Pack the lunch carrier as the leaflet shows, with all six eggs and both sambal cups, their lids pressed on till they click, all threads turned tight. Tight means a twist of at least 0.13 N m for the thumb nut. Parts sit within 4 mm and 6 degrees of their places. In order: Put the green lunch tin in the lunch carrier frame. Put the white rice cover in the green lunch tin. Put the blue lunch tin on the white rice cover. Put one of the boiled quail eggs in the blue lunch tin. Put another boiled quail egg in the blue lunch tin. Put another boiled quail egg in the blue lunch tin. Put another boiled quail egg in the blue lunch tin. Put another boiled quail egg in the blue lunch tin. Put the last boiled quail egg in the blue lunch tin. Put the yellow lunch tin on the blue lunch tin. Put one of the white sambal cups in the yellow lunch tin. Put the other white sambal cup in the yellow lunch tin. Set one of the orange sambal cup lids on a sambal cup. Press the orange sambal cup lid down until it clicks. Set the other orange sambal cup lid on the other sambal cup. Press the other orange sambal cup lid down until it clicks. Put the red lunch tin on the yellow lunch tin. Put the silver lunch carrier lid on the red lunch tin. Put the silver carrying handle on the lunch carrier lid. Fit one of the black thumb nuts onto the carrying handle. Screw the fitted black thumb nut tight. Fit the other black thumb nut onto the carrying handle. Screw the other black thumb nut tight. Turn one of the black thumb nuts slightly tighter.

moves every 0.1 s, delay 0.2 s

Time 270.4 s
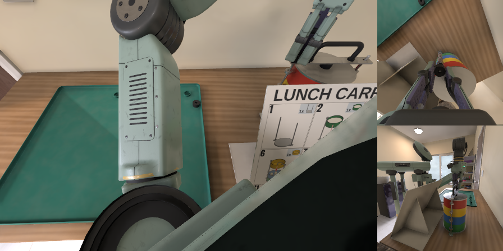C555 R564551338500600500553500585025e485532327 E467555

R500500500500470500500
R500500501501448500500
R500500500500443500500e495486491
R500500500500443500500e496492494
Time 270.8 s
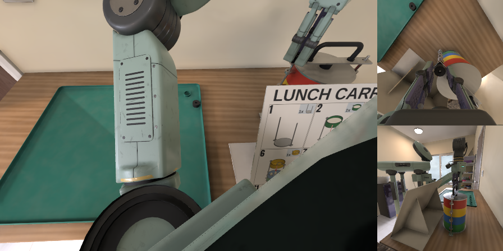C555 R564551338500600500561500579031e483529326 E467555

R499500500500444500500e498499499
R499500500500444500500e500504502
R500500500500452500489e500504502
R501500500500489500500
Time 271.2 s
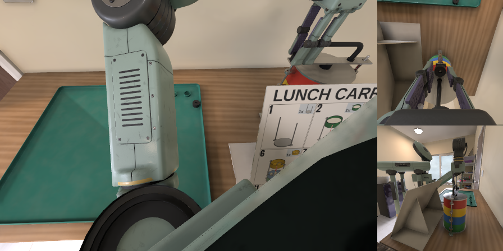C555 R564551338500600500483500599031e482525323 E467555

R500499500500531500500
R501500500500553500500
R501500500500557500500e506514509
R501500500499557499500e503507505
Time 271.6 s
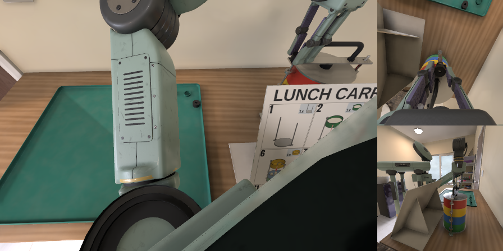C555 R564551338500600500484500599025e483528325 E467555

R500500499499556500500e500502501
R500500499500557500500e500500500
R500500499500553500500e501500500
R500500499500534500500
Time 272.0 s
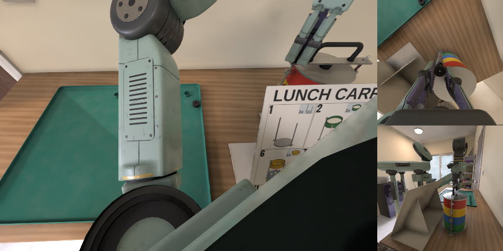C555 R564551338500600500553500585025e484532327 E467555

hold
hold
hold
R500500500500477500510
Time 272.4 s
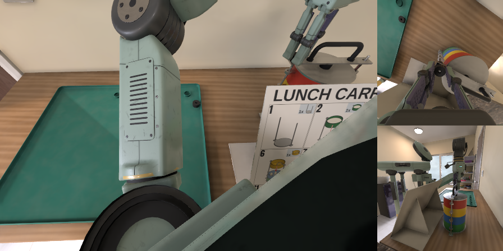C555 R564551338500600500588500548025e485532327 E467555

R500500500500454500506
R500499500500444500500
R500499500500444500500e494486490
R500500500500444500500e496492494
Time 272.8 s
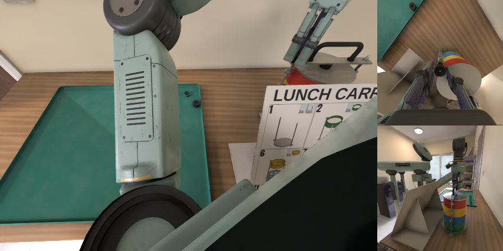C555 R564551338500600500568500573030e484529326 E467555

R499500501500444499500e498499499
R500500501500444499500e499504502
R500500500500452500489e500503502
R500500500500490500500
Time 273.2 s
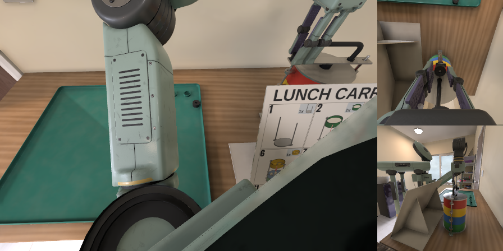C555 R564551338501600500483500598031e482525323 E467555

R500500500500530500500
R500501500500552500500
R500501500500556500500e507514509
R500501500500557500500e504507505
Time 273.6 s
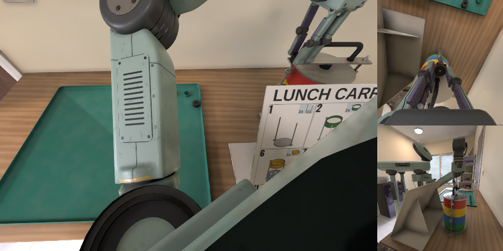C555 R564551338501600500484500599025e483528325 E467555

R500501500500556500500e502502501
R500501500500556500500e501500500
R500501500500549500510e500498499
R500501500500510500506
